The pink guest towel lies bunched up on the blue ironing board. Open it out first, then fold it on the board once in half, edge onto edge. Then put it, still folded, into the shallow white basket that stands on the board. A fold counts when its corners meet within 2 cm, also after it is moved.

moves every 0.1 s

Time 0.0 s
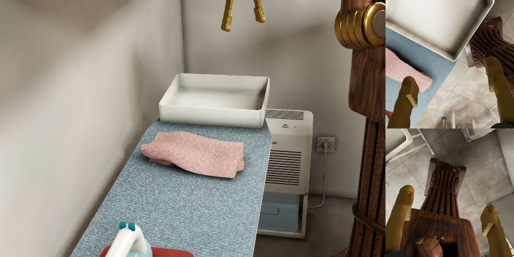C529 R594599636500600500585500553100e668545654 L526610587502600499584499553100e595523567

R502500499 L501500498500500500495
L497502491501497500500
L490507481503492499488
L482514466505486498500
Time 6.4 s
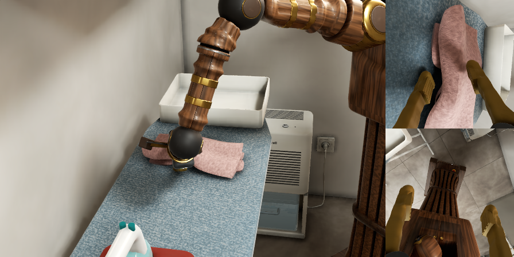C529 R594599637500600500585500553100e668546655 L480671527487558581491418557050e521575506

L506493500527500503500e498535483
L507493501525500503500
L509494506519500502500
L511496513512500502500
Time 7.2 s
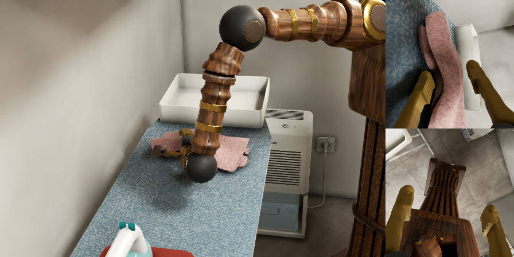C529 R594599637500600500585500553100e668545655 L485669534485530594495405530050e521585500

L502499501
hold
hold
hold
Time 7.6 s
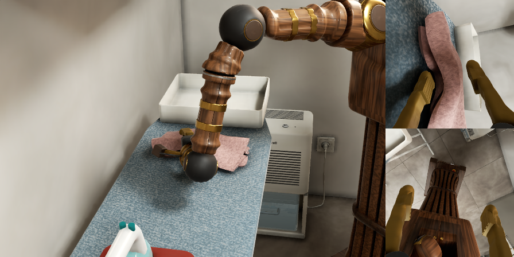C529 R594599637500600500585500553100e668545655 L485668534485530594495405530050e521584501

L499501501
L497501504
L498501509
L501500512
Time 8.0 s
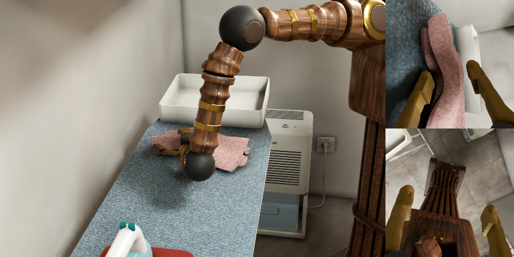C529 R594599637500600500585500553100e668545655 L484669536485530594495405530050e521585500

L503499514e497497509
L504499513e497497509
L503500509e498497508
hold
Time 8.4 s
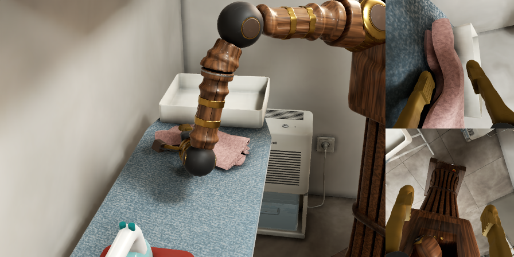C529 R594599637500600500585500553100e668546655 L485669541485530594495405530050e520583503

hold
hold
L503500500494507501500
L505501501488514502503
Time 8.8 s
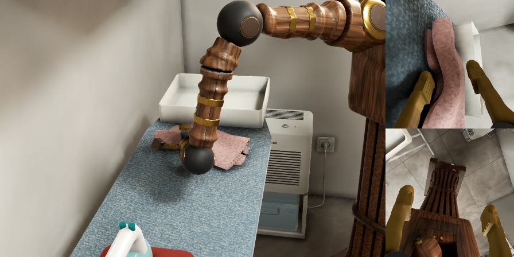C529 R594599637500600500585500553100e668546655 L485669541488534593497406534050e520583503

L506502502483519503500
L507503502481521504505
L507502501481522504500
L507502501481523504500
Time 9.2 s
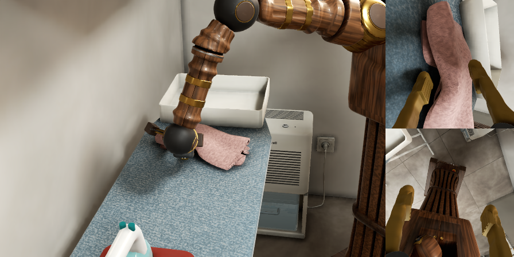C529 R594599637500600500585500553100e668546655 L487670542509554584511416553056e519577510

L508502501481523503500
L507502501480522504500
L507502500479520505500
L506504500478518507500
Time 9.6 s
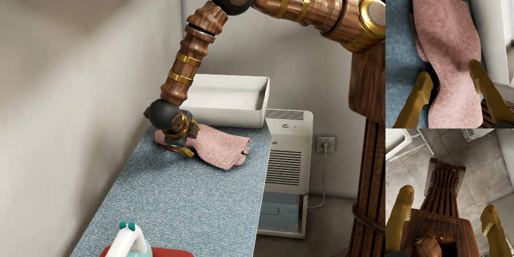C529 R594599637500600500585500553100e668546655 L489671543526573563530432566056e518571521

L506506499477514509500
L505507499477511512497e506483555
L504507499477508513497
L503506499479507513500
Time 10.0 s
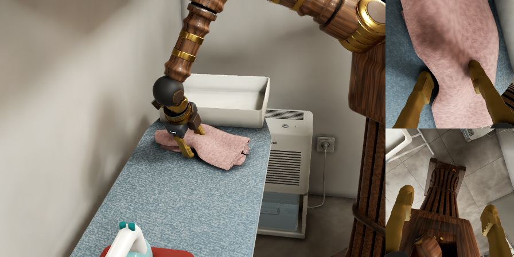C529 R594599637500600500585500553100e668545655 L490674543522590537547457577053e520564536

L502504498486504509500
hold
hold
hold
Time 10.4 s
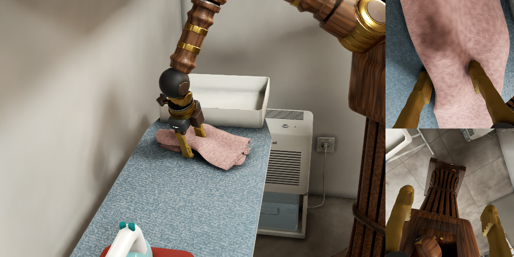C529 R594599636500600500585500553100e668545655 L490675543518594528551467579053e521561543

hold
hold
hold
hold
L498500496503500498490
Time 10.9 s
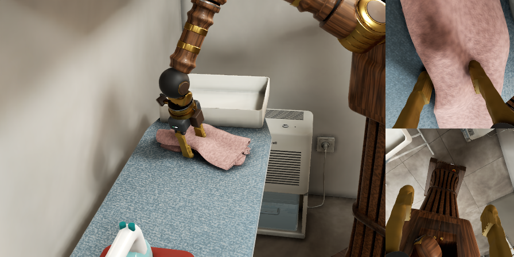C529 R594599637500600500585500553100e668545655 L490675543518594528551467579053e521561543

L496500493507501495490
L495500491511500492490
L496499492514500491490
L497498493515500490490
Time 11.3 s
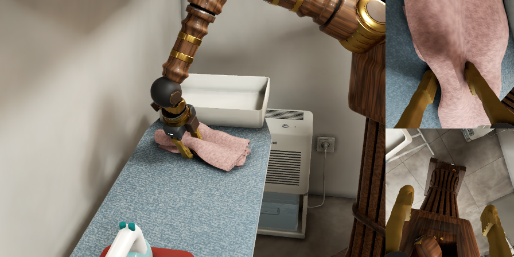C529 R594599637500600500585500553100e668545655 L489676541525589538548454575034e519566535

L498498494514500490490
L499498495510500493490
L500499497505500497491
hold
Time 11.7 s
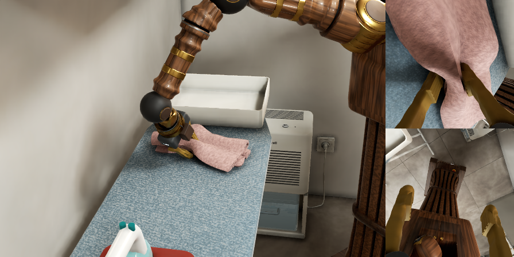C529 R594599636500600500585500553100e668545655 L488675540533580550543440568023e516572528

hold
hold
hold
hold
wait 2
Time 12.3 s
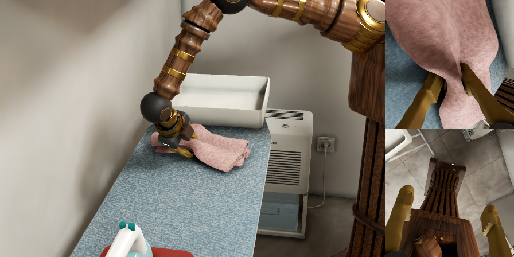C529 R594599637500600500585500553100e668545655 L488675540532580550543440568023e516573528

L501502499495500504490
L501504499491500507500
L501503499491499507500
L501502498494499504490
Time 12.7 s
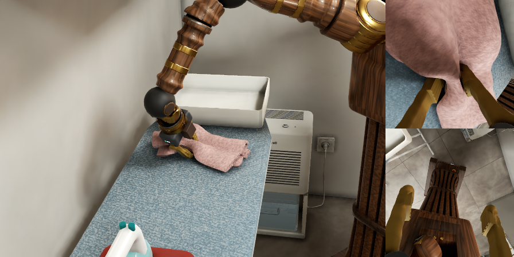C529 R594599637500600500585500553100e668545655 L488676540528585544546448572020e517569531

L500502498498500501490
L500502498499500500490
L500502498499500501490
L501502498499500501491
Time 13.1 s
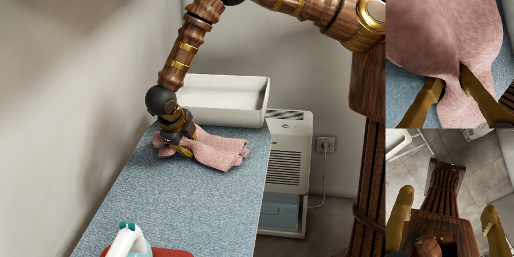C529 R594599637500600500585500553100e668545655 L488676540527586543547449572018e517569532

hold
hold
hold
hold
L501490499496498503500
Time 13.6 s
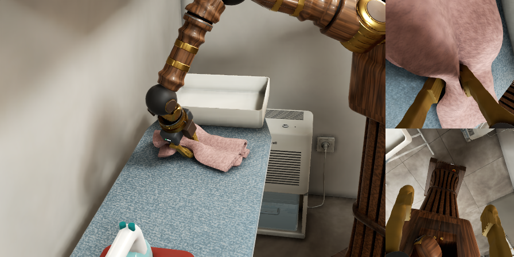C529 R594599637500600500585500553100e668545655 L488676540527586543547449572019e517569532

L502478499493496506500e511478529
L503465501489495509500
L504457501488495510491
L504454501487494510492
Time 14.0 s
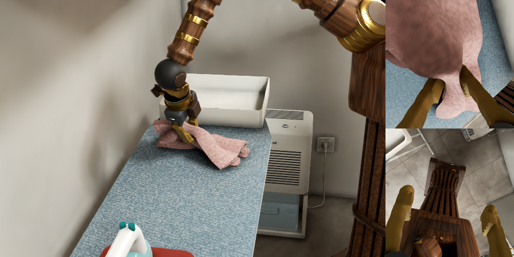C529 R594599637500600500585500553100e668546655 L489664541516593532547464581014e523557540

L504452500487494510492
L505447500488494508492
L506440501489494507493e542471546
L506436501490494507494e545475547
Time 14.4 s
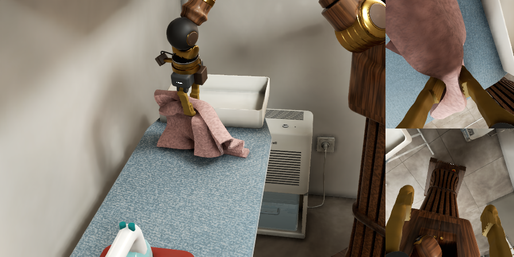C529 R594599637501600500585500553100e668546655 L490646542504598519543481588013e537542551

L507434501490494507494e546480547
L507434501490494506494e545486544
L507436501490494506500e542492541
L506447501492495505500
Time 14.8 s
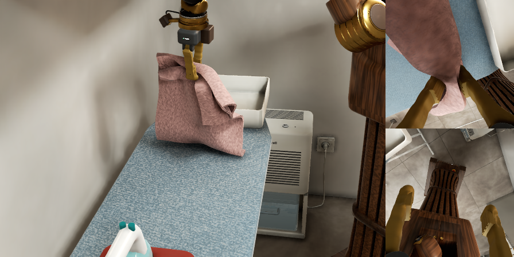C529 R594599637500600500585500553100e668546655 L492626543497600508538494592011e554533564

L504459500494496504500
L502476499
hold
hold
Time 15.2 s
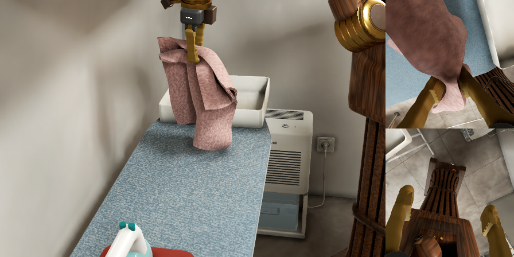C529 R594599637500600500585500553100e668546655 L493615543494600503535500594011e561531568

hold
hold
hold
L500499498499499501500
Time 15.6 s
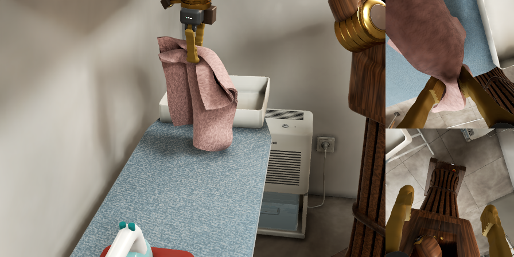C529 R594599637500600500585500553100e668546655 L493615543494600503535500594011e561531568

hold
L500499498
L501499498500500500500
hold
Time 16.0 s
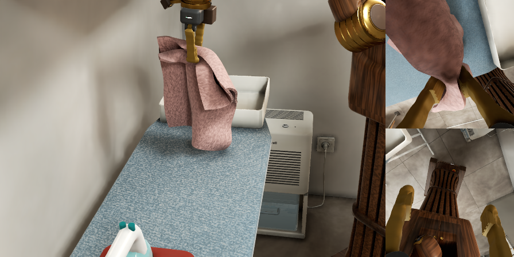C529 R594599637500600500585500553100e668546655 L493615543493600502535500594011e561531568

hold
hold
hold
hold
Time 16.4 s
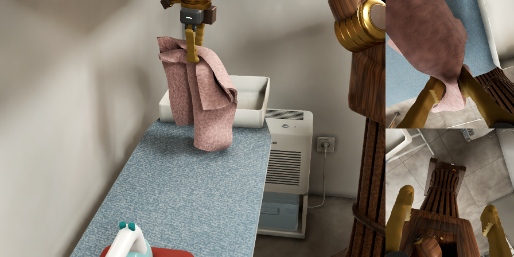C529 R594599637500600500585500553100e668546655 L493615543493600502535500594011e561531568

hold
hold
hold
hold
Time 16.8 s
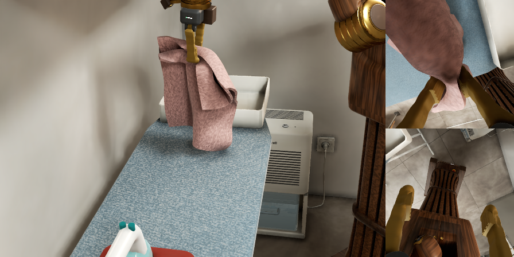C529 R594599637500600500585500553100e668546655 L493615543493600502535500594011e561531568

hold
hold
hold
hold
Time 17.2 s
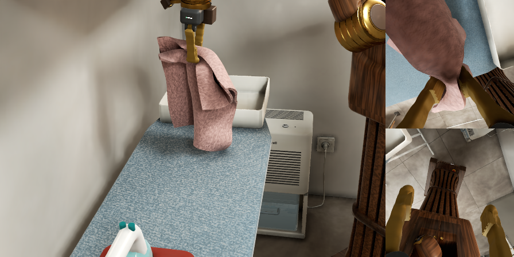C529 R594599637500600500585500553100e668546655 L493615543493600502535500594011e561531568

hold
hold
hold
hold
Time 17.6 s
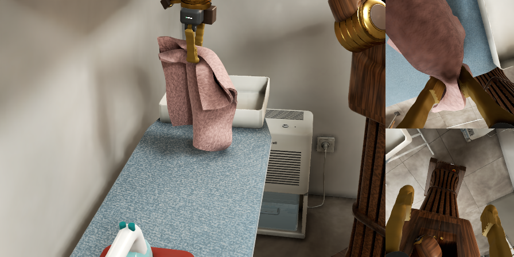C529 R594599637500600500585500553100e668546655 L493615543493600502535500594011e561531568

hold
hold
hold
hold
